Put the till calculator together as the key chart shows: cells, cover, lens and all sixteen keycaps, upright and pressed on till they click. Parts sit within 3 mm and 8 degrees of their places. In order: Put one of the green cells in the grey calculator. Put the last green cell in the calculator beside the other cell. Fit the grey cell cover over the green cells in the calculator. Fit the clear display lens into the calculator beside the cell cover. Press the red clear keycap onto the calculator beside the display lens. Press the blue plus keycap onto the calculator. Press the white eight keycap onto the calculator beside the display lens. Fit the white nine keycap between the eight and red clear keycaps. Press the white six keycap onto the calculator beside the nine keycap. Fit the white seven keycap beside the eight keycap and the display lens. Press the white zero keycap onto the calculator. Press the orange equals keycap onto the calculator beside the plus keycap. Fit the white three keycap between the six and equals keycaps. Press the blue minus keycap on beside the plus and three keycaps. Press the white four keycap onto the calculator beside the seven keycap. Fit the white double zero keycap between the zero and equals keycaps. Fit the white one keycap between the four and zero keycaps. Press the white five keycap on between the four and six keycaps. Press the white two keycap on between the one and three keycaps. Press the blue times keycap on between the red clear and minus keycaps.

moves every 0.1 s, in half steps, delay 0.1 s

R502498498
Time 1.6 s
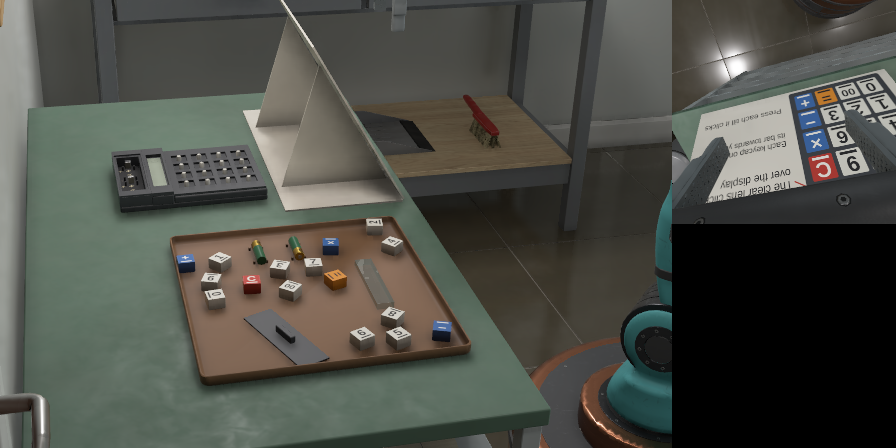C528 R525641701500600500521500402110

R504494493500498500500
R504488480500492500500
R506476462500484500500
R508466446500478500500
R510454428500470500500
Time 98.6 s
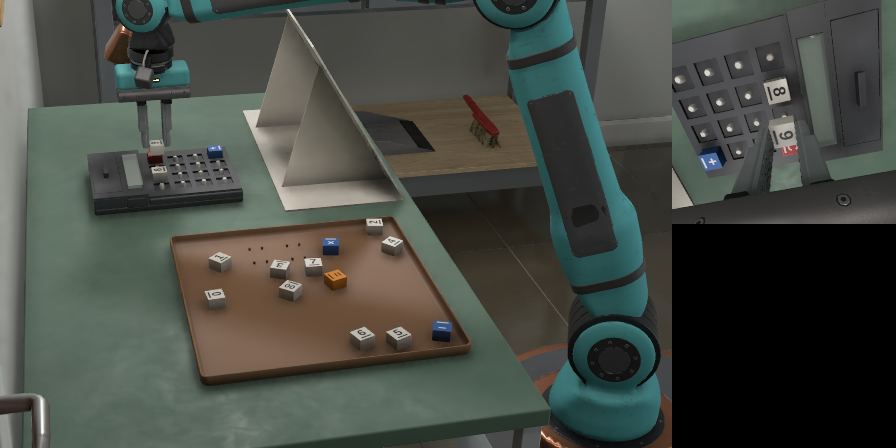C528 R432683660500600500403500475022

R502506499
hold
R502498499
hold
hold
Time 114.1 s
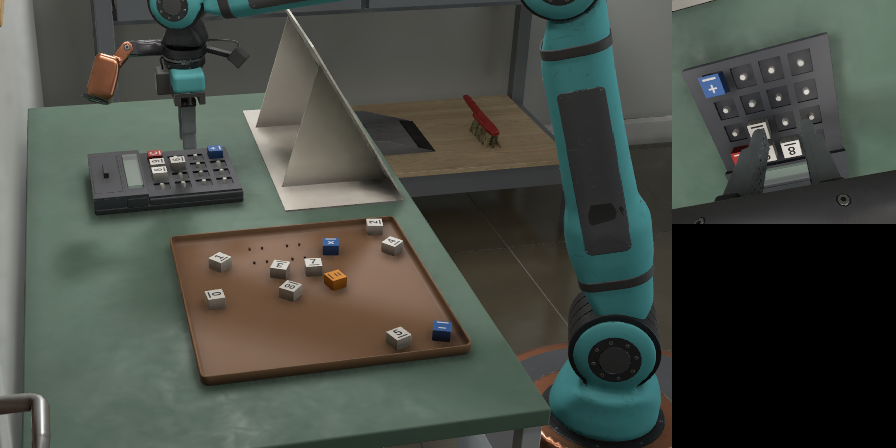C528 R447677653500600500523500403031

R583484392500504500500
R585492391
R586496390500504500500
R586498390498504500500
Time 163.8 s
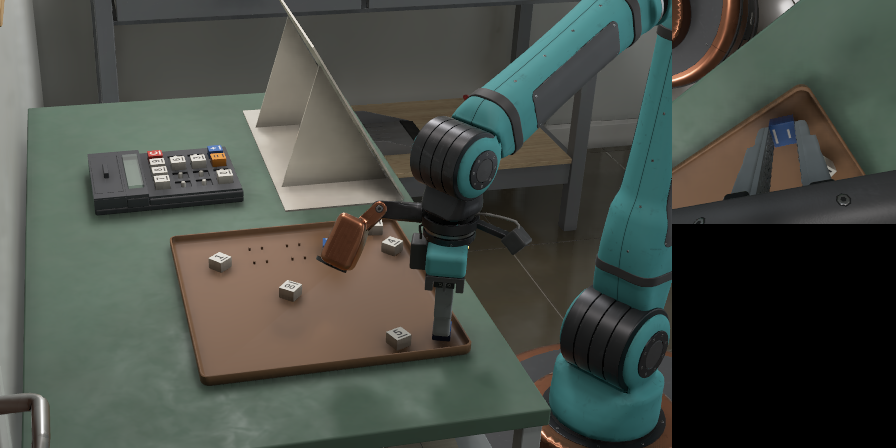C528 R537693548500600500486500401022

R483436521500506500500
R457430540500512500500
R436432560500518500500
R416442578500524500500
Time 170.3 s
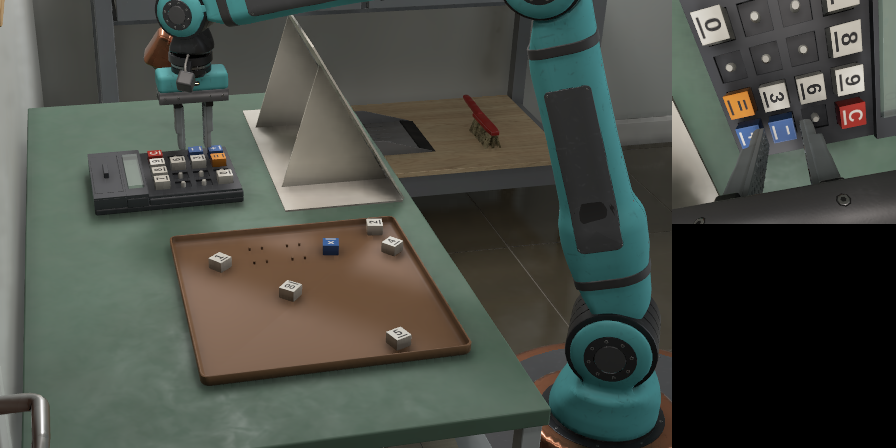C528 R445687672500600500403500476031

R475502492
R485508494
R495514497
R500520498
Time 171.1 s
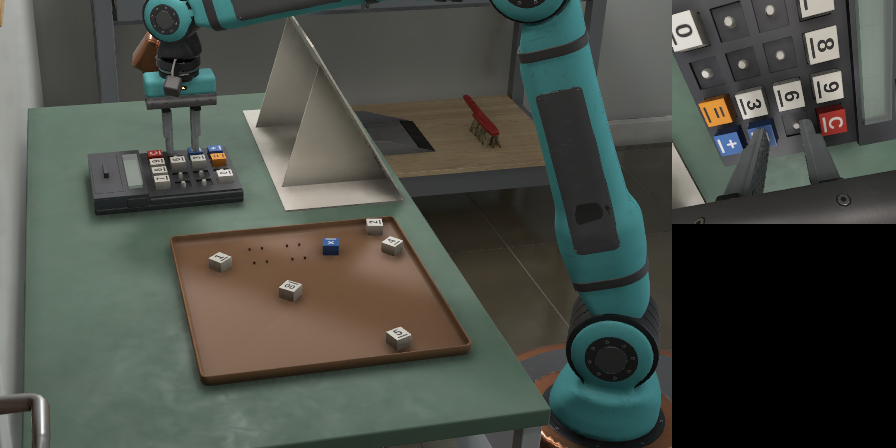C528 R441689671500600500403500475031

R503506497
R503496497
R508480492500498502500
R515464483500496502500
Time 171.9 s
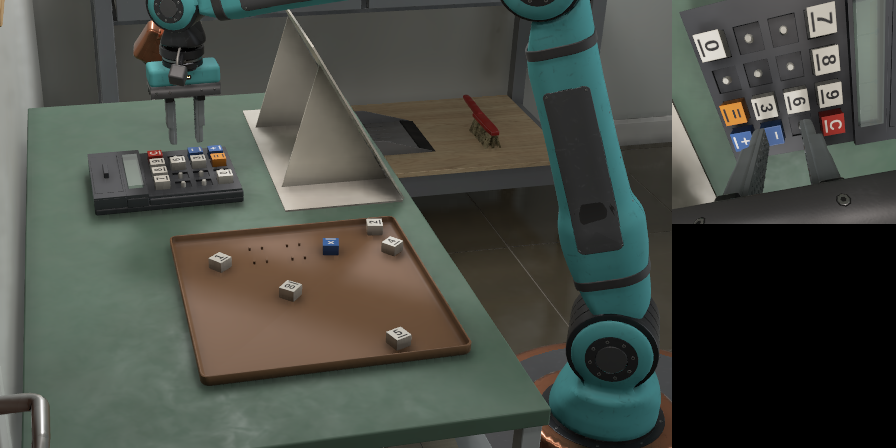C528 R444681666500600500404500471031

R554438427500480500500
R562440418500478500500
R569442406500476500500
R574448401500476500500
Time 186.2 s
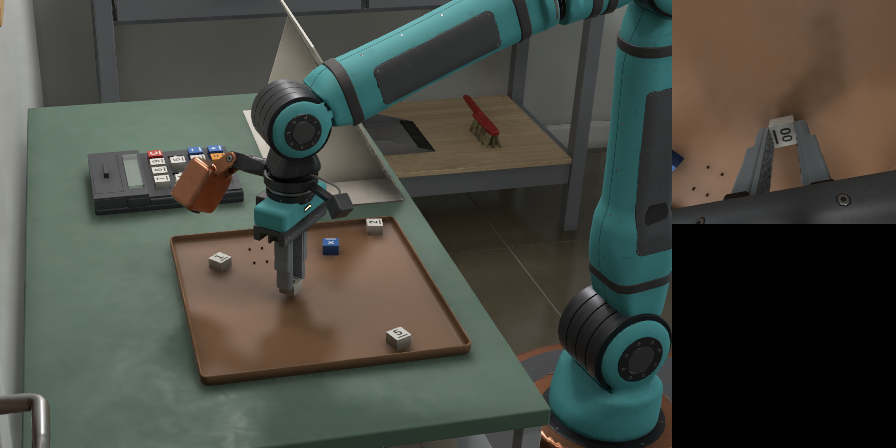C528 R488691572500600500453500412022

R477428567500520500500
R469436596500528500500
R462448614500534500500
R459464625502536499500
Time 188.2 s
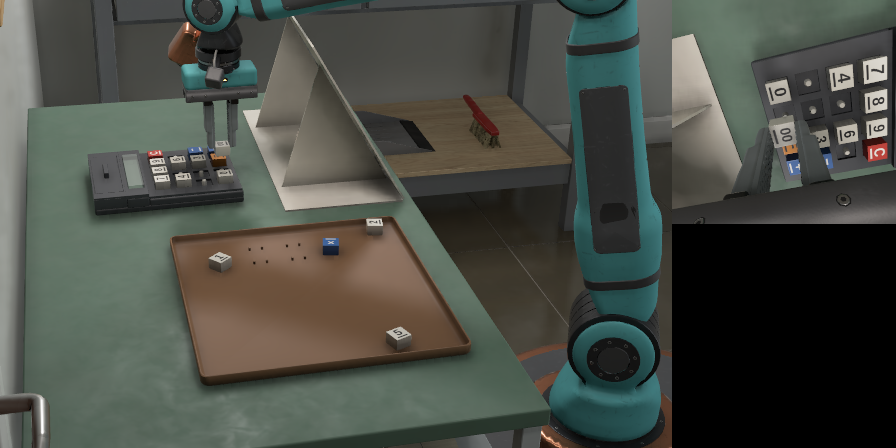C528 R458681658501600500403501475022

hold
hold
R502498499
hold
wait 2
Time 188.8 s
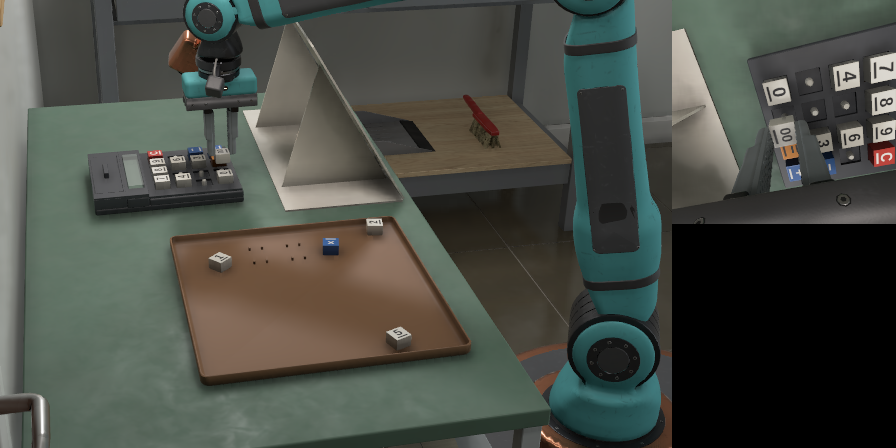C528 R458684659500600500403500475022

hold
R501498496
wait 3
R502506499
R502514499
R502522499
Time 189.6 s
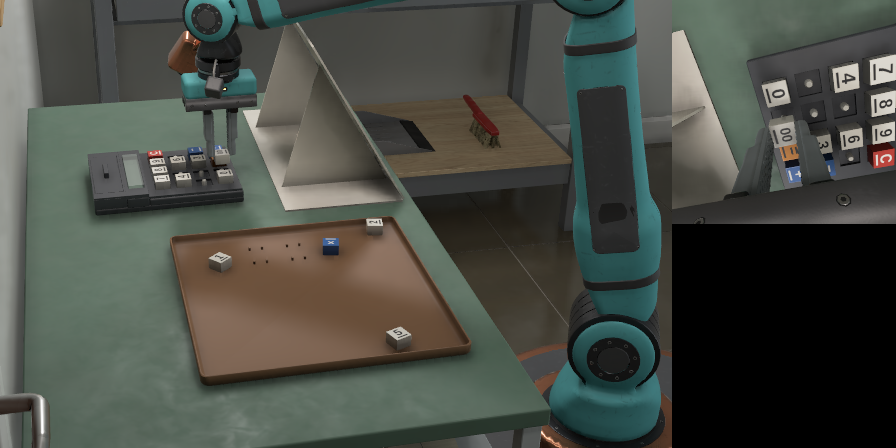C528 R458685658500600500403500475022

R502522499
R502520499
R502520499
R502518499
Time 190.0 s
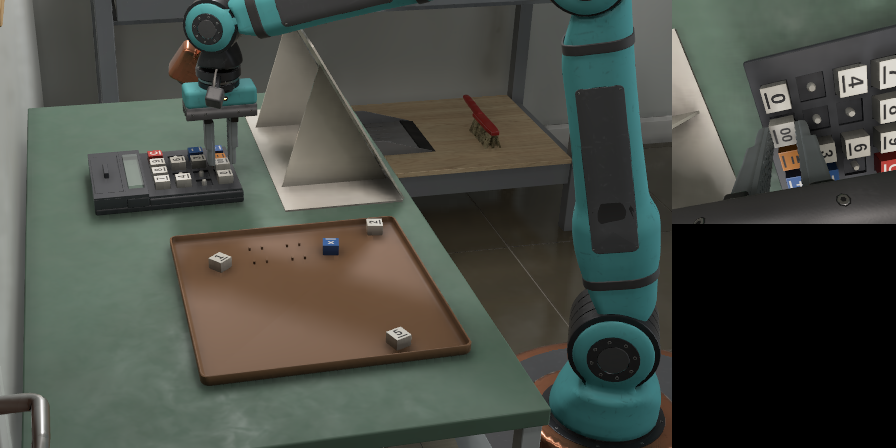C528 R458689658500600500403500475022

R502518499
hold
R502514499
R502506499
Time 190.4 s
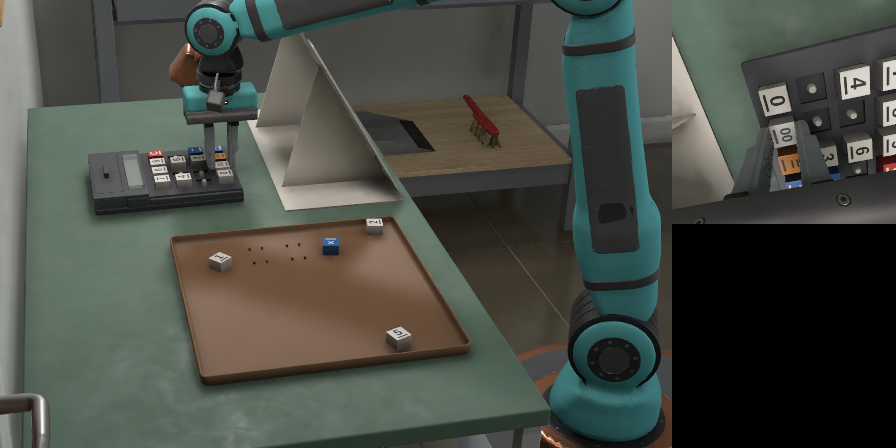C528 R458690658500600500403500475022

R502496499
R502494499
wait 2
R502494499500500500510
R502494499500500500509
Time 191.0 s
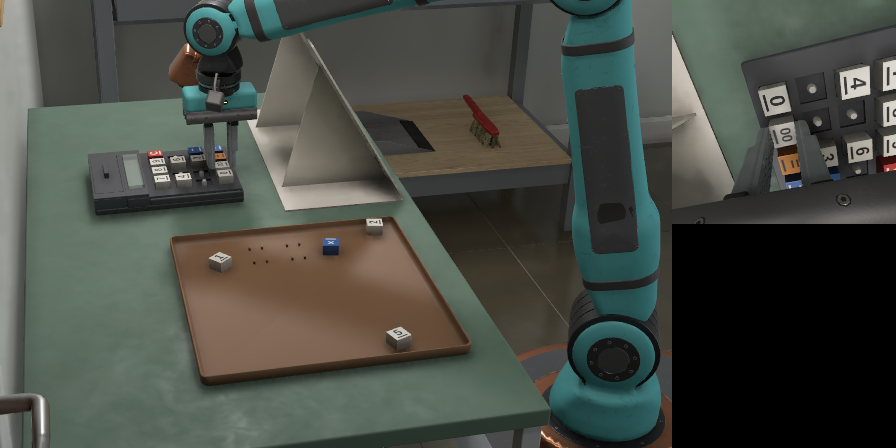C528 R458690658500600500403500475022

hold
R502496499
R502494499
R502484499
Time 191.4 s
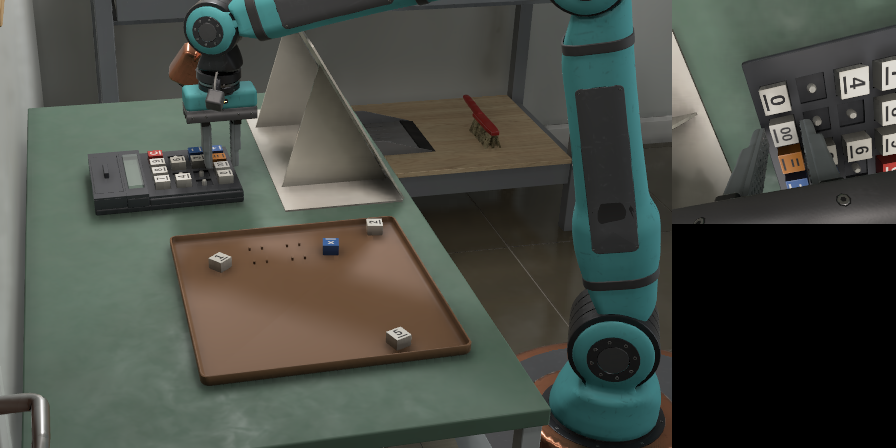C528 R458689658500600500403500475031

R503470497
R503452482500496500500
R506442462500492500500
R508440430500482500500
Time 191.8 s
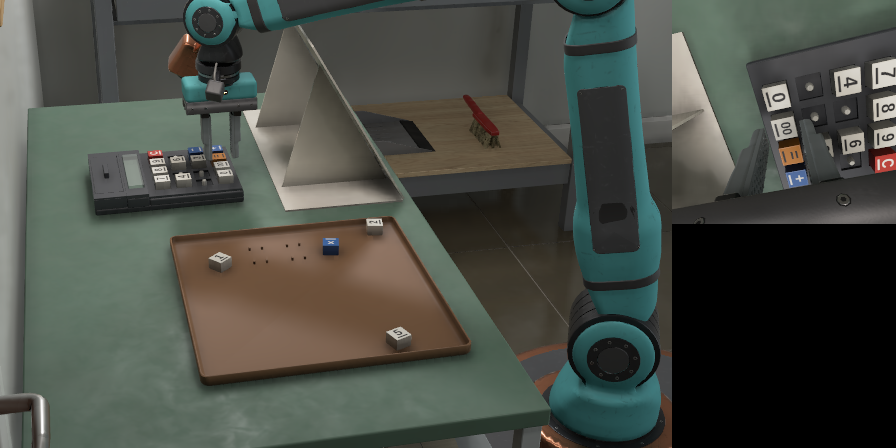C528 R458683656500600500404500473031

R510446403499472502500
R511460380499464502500
R511474372500462500500
R511486375500464500500
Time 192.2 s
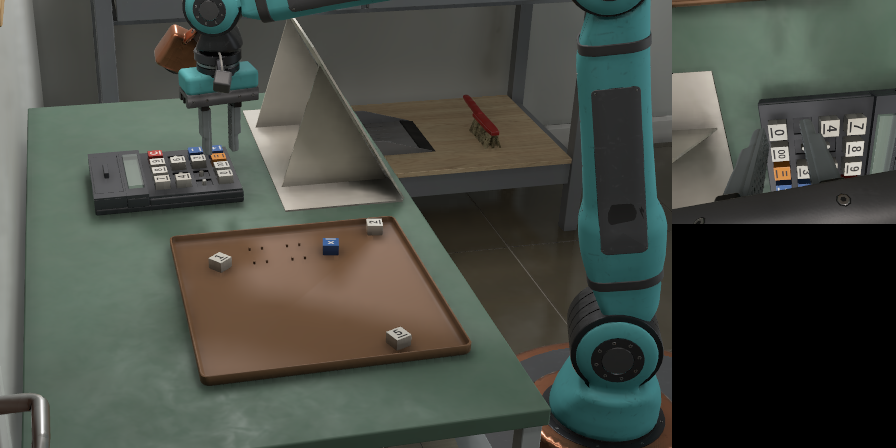C528 R459675638500600500410500456031

R511492378500466500500
R511500378498466499500
R512506373498464499500
R512516372497462500500
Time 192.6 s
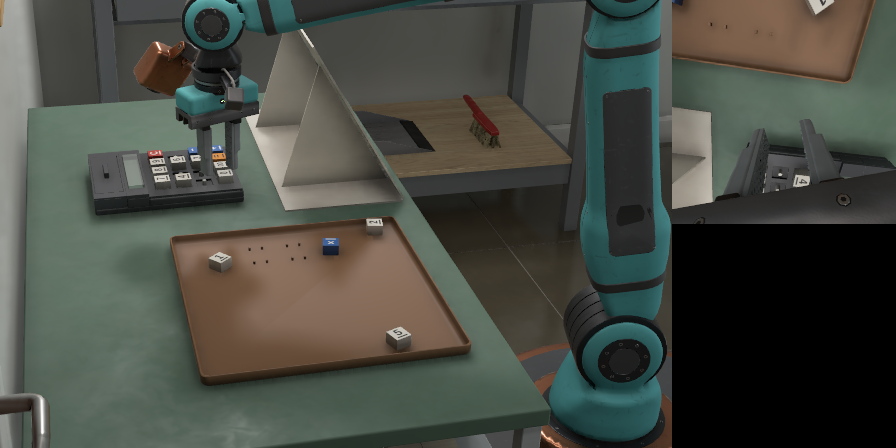C528 R461675619500600501420501441031

R512526375497462500500
R512538387499466501500
R508548404500472500500
R508556428500480500500
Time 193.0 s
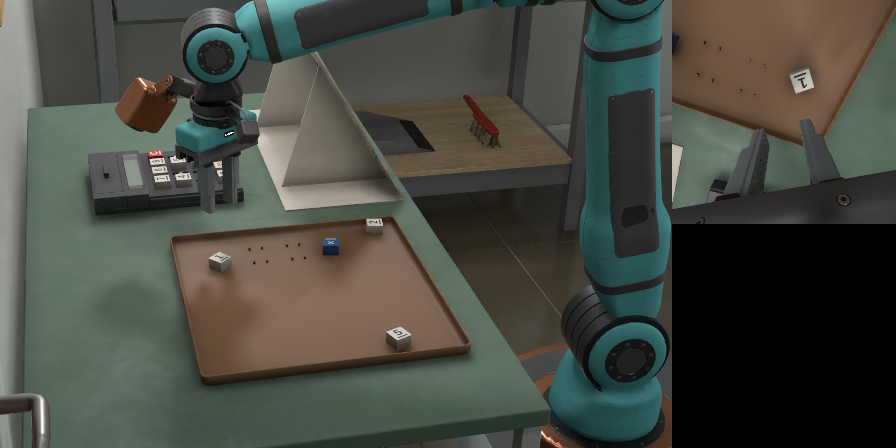C528 R463681597500600501436501423031

R506558451497486500500
R505556474
R503546490
R502536499
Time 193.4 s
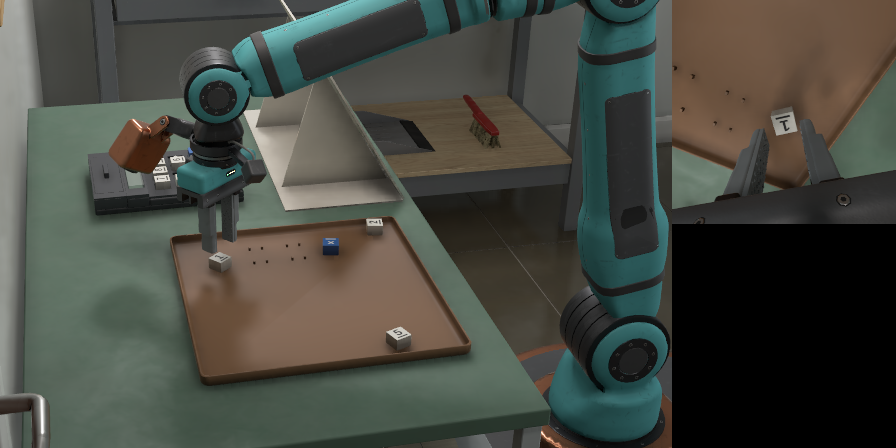C528 R463691590500600500441500419031

R501524502
hold
hold
hold
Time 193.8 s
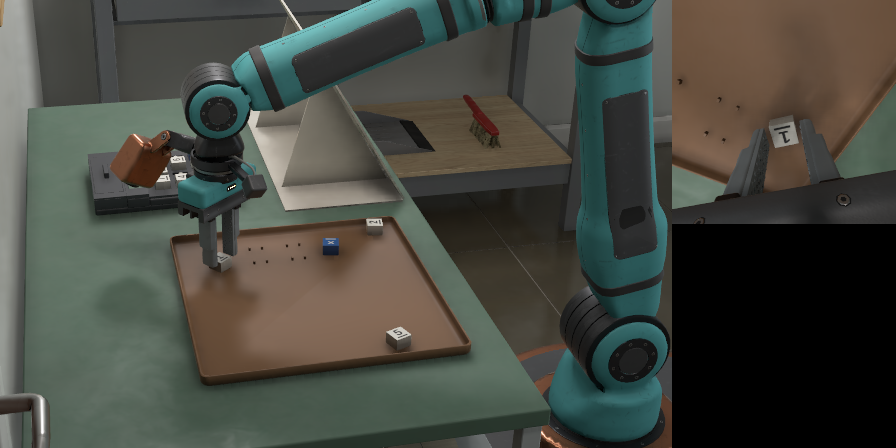C528 R463694590500600500441500419031

hold
hold
hold
R501500502
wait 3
R502496499500500500469
hold
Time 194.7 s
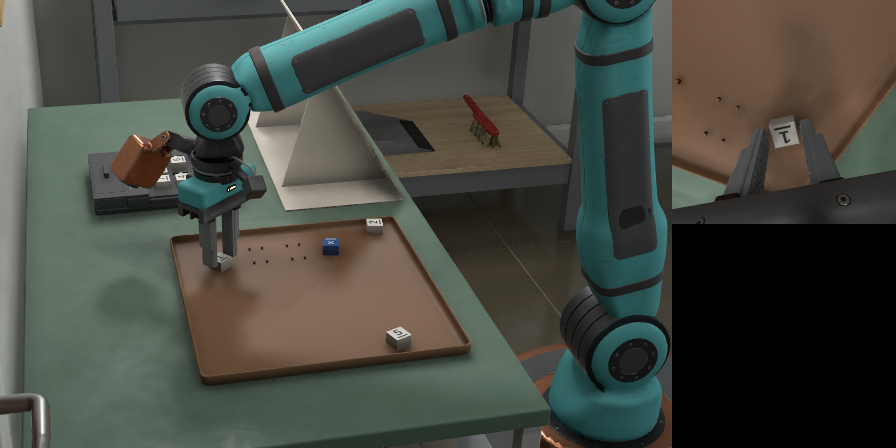C528 R463694590500600500441500419031

hold
R501498502
R501496502
R501486502
R501472502
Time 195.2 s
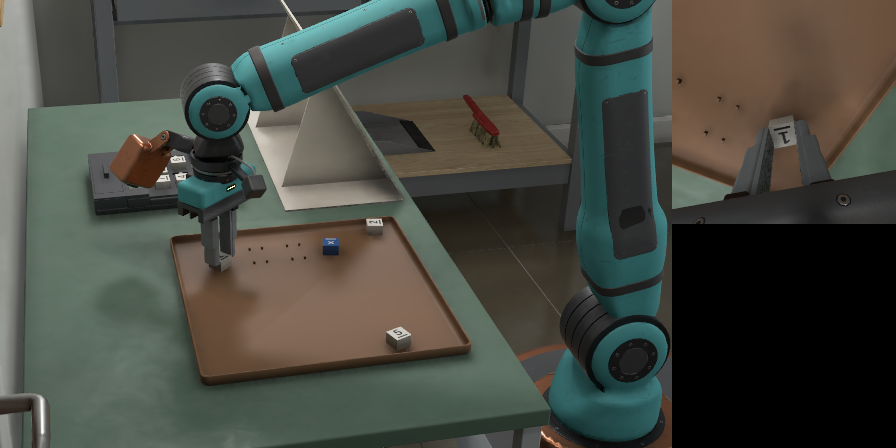C528 R463694590500600500441500419022

R500452510500496500500
R498438521500490500500
R494432542500480500500
R491436563500470500500
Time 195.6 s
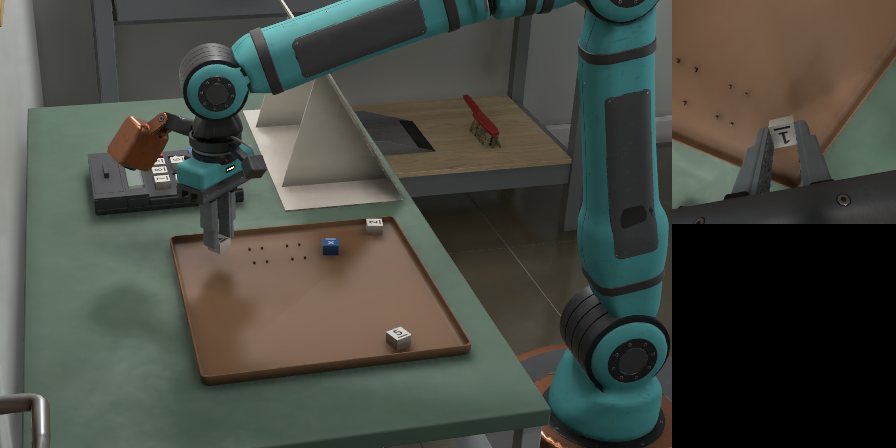C528 R463685593500600500445500416022

R486446584500460500500
R485456595500456500500
R481466602501454502500
R481474604503454501500
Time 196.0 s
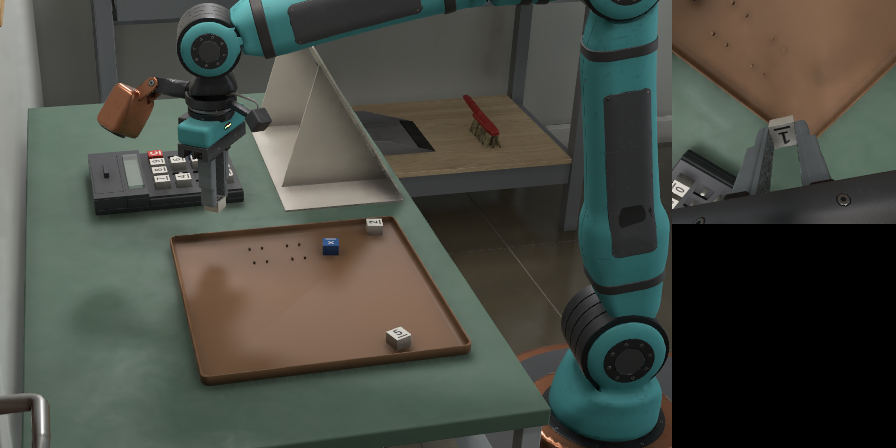C528 R460677606500600499464499407022

R481484604503454501500
R481490600502456499500
R484494597500458500500
R485496591500462500500
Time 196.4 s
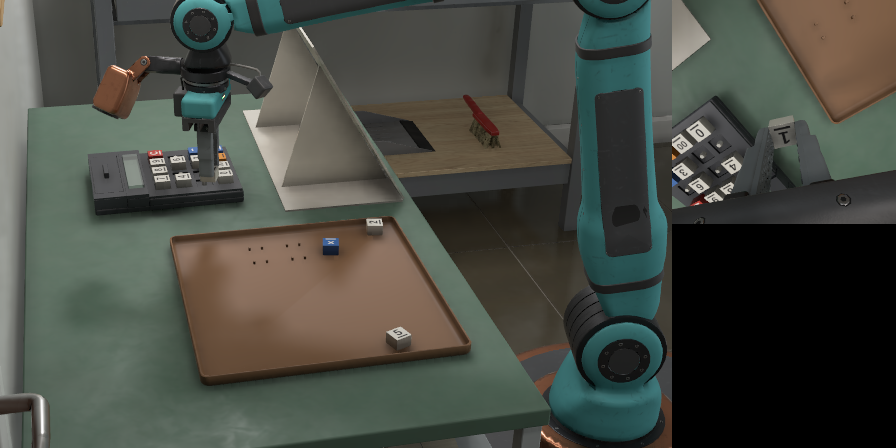C528 R456675624500600500491500400022

R485502589500462500500
R484508586502464500500
R486518579502466500500
R488524569502472500500
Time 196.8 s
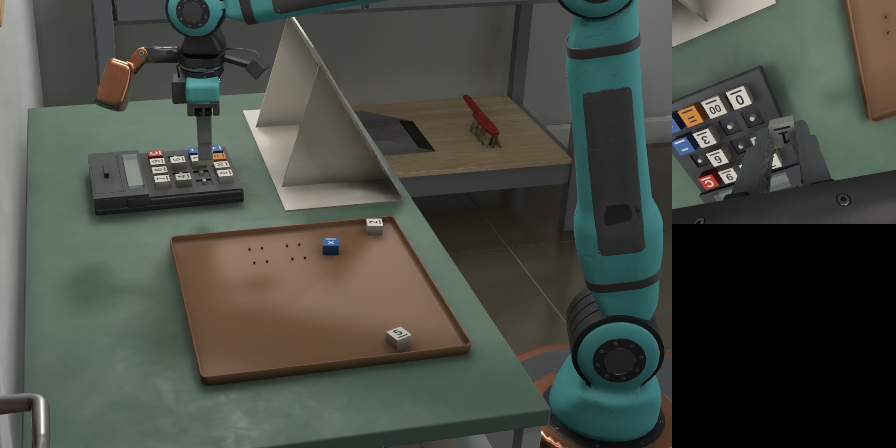C528 R453676640500600500514500401022

R492534549500482500500
R495538532500490500500
R499534514
R503522505
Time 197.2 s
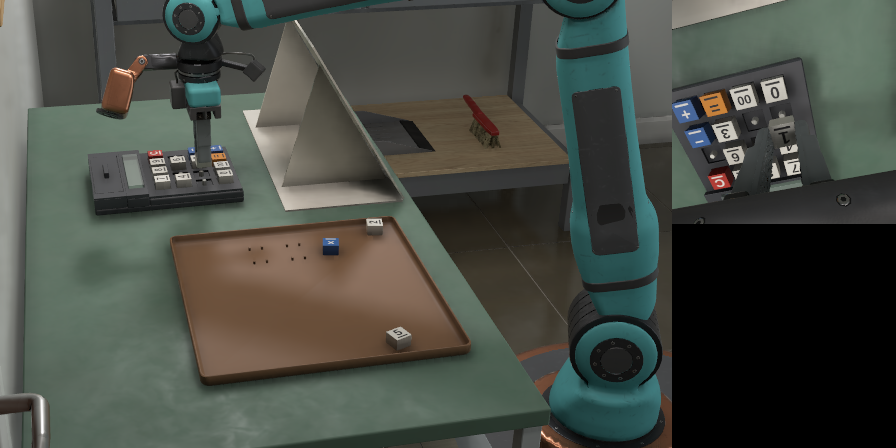C528 R452683648501600500525499403022

R502510499
hold
hold
hold
hold
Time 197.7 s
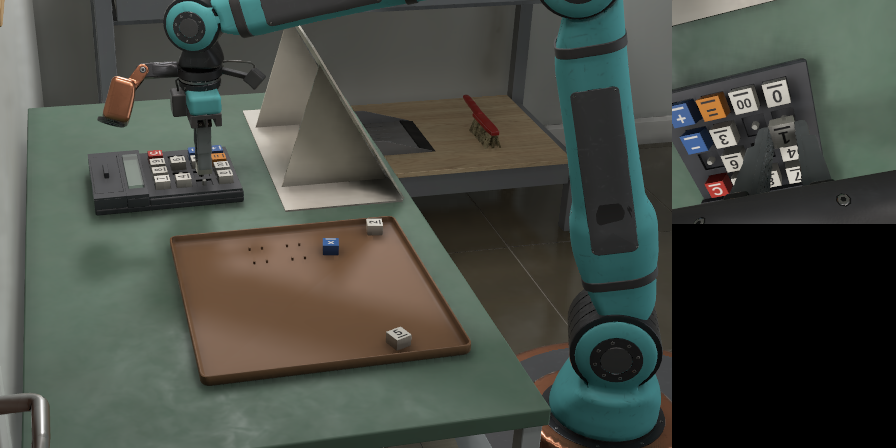C528 R452684648500600500525500403022

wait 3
R502496499
hold
hold
R502506499
R502514499
R502522499
R502522499
R502522499
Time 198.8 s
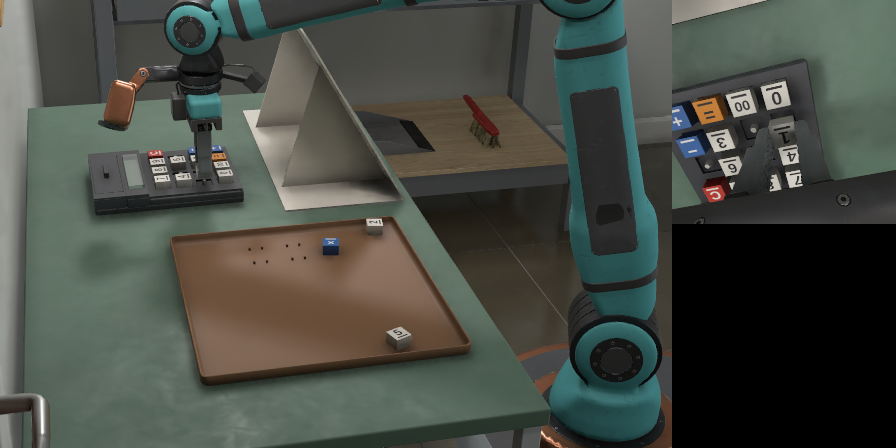C528 R452687648500600500525500403022

R502520499
R502518499
R502516499
R502516499
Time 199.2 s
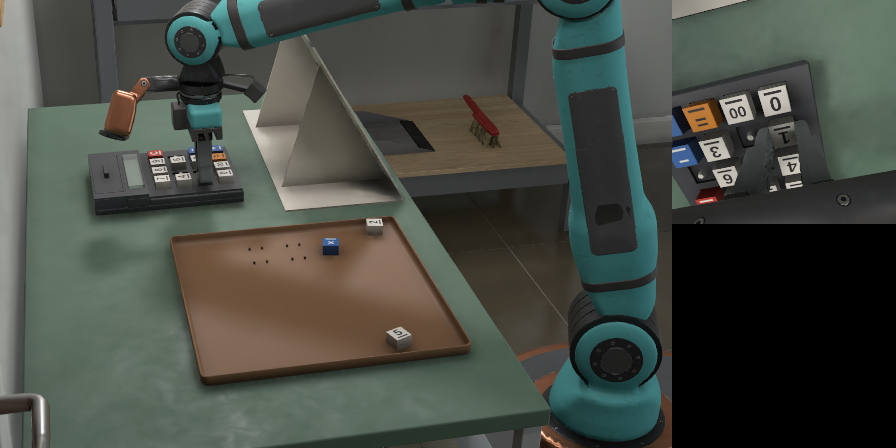C528 R452690648500600500525500403022

R502514499
R502504499
R502496499
R502492499
hold
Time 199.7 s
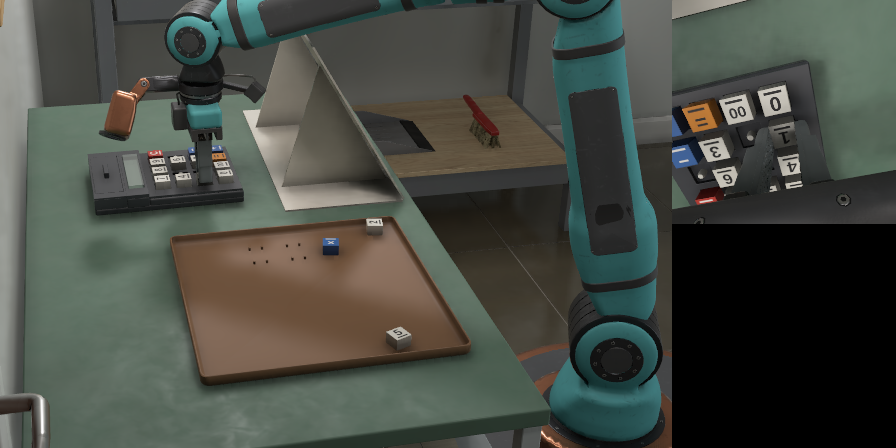C528 R452690648501600500525500403022

hold
R502492499501500502510
R502492499501500502509
R502492499
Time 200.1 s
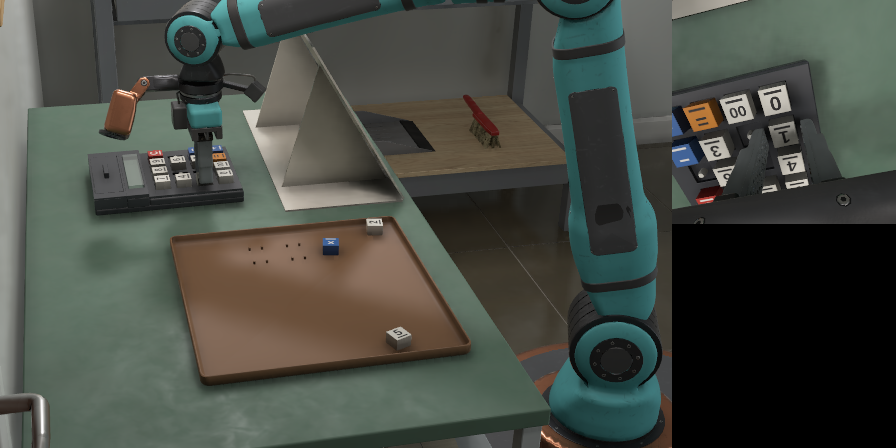C528 R452689648500600500525500403032

R502486499500500500500
R505472497
R512454486
R522442471500498500500
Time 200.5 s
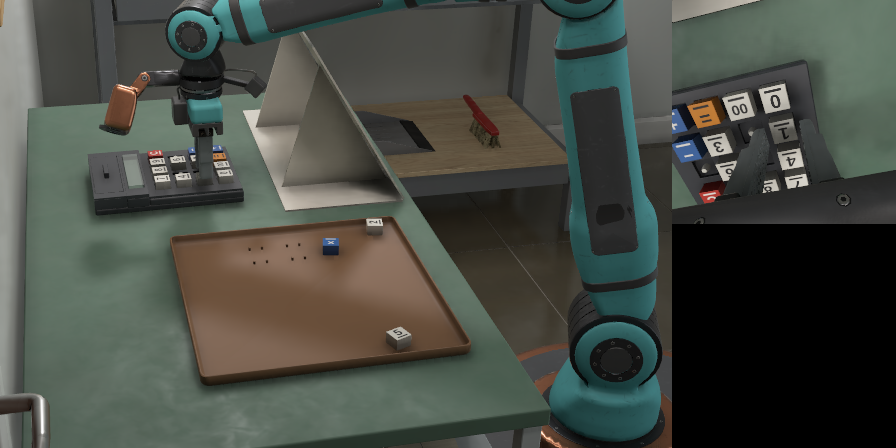C528 R452686648500600500525500403031

R539440446500496500500
R553446423500492500500
R565458403500490500500
R573470396500490500500
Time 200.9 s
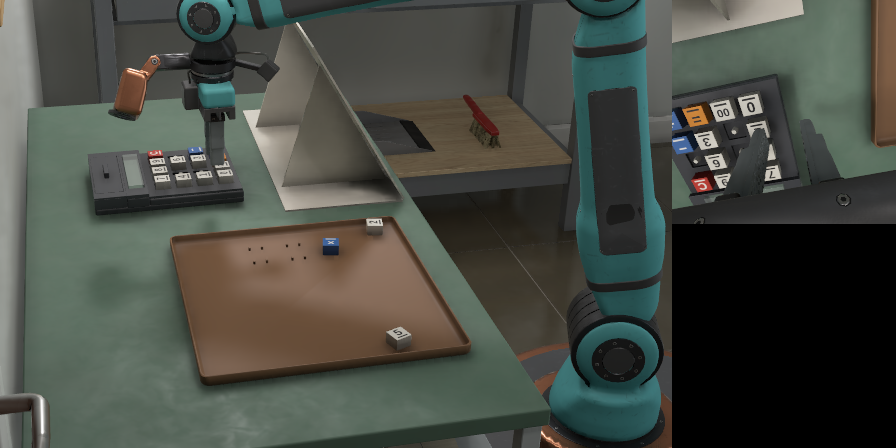C528 R458677639500600500527500404031

R576482391500490500500
R579492388498490499500
R579496387498488499500
R579498388498488499500
